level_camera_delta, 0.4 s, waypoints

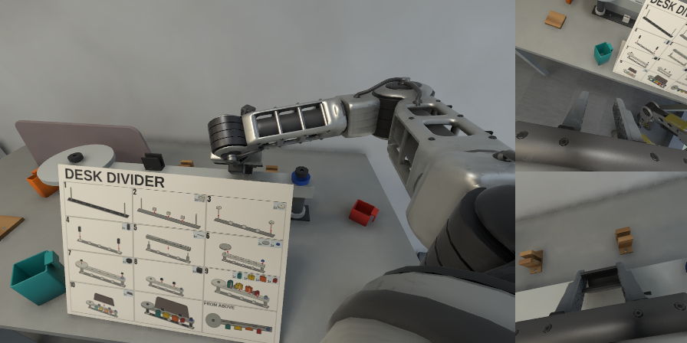R -36 339 471, 7 74 67, 99 0 -11, 45. L -441 184 -17, 0 82 57, 100 0 0, 38. Base. Head -40 38. Camera 1249, 0 62 79, 100 0 0

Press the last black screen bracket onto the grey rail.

R500511500500500500491 L500500500 B500500500
